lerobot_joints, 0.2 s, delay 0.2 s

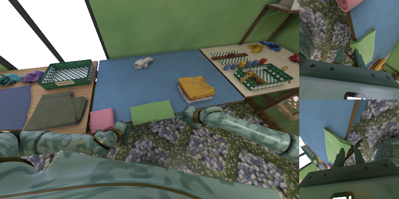R joints 48 51 -77 112 60 -47 -70, 428 -128 818, 33 51 -79, -45 -66 -61, 28. L joints 26 53 -80 137 18 -88 7, 309 159 818, 57 -16 -80, 77 -22 60, 29. Torso joints 344. Base. Head 9 54. Camera 136 11 1370, 58 9 -81, 15 -99 0
{"right_j1.pos": 47.8, "right_j2.pos": 51.4, "right_j3.pos": -77.5, "right_j4.pos": 112.4, "right_j5.pos": 59.7, "right_j6.pos": -46.6, "right_j7.pos": -69.5, "right_grip.pos": 25, "left_j1.pos": 25.5, "left_j2.pos": 52.9, "left_j3.pos": -79.8, "left_j4.pos": 137.0, "left_j5.pos": 18.0, "left_j6.pos": -87.7, "left_j7.pos": 7.4, "left_grip.pos": 26, "t1.pos": 343.7, "forward.pos": 0.0, "left.pos": 0.0, "turn_left.pos": 0.0, "pan.pos": 8.7, "tilt.pos": 54.4}

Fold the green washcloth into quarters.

{"right_j1.pos": 42.0, "right_j2.pos": 52.0, "right_j3.pos": -74.2, "right_j4.pos": 115.0, "right_j5.pos": 48.4, "right_j6.pos": -45.8, "right_j7.pos": -61.2, "right_grip.pos": 31, "left_j1.pos": 27.8, "left_j2.pos": 52.7, "left_j3.pos": -79.0, "left_j4.pos": 139.4, "left_j5.pos": 23.6, "left_j6.pos": -92.0, "left_j7.pos": 6.2, "left_grip.pos": 30, "t1.pos": 343.9, "forward.pos": -0.1, "left.pos": 0.2, "turn_left.pos": 0.0, "pan.pos": 8.7, "tilt.pos": 54.4}
